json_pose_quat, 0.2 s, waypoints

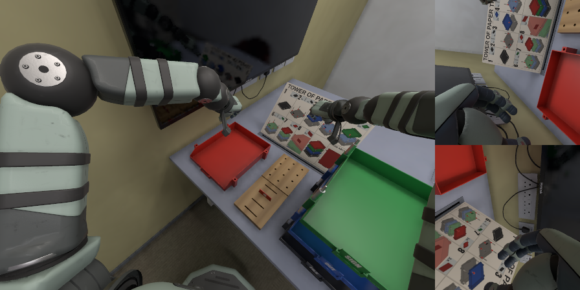R 686 -274 301, 47 -45 -76, 69 73 -1, 31, tips 13 17 104, 20 61 105, 5 61 105, -9 34 55. L 608 73 321, 34 33 -88, -72 69 -2, 30, tips 13 -18 104, 20 -61 106, 5 -61 105, -8 -34 55. Base. Camera 135 16 706, 65 12 -75, 19 -98 0
{"right": {"position": [0.686, -0.274, 0.301], "rotation": [0.319, 0.347, 0.872, -0.130], "gripper": 0.031, "thumb": [0.013, 0.017, 0.104], "index": [0.020, 0.061, 0.105], "middle": [0.005, 0.061, 0.105], "ring": [-0.009, 0.034, 0.055]}, "left": {"position": [0.608, 0.073, 0.321], "rotation": [0.228, -0.382, 0.891, 0.088], "gripper": 0.030, "thumb": [0.013, -0.018, 0.104], "index": [0.020, -0.061, 0.106], "middle": [0.005, -0.061, 0.105], "ring": [-0.008, -0.034, 0.055]}, "base": [0.000, 0.000, 0.000]}

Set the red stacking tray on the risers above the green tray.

{"right": {"position": [0.685, -0.274, 0.302], "rotation": [0.319, 0.347, 0.872, -0.129], "thumb": [0.013, 0.018, 0.104]}, "left": {"rotation": [0.229, -0.382, 0.891, 0.089], "thumb": [0.012, -0.018, 0.104], "index": [0.020, -0.061, 0.105]}, "base": [0.010, 0.026, 0.081]}
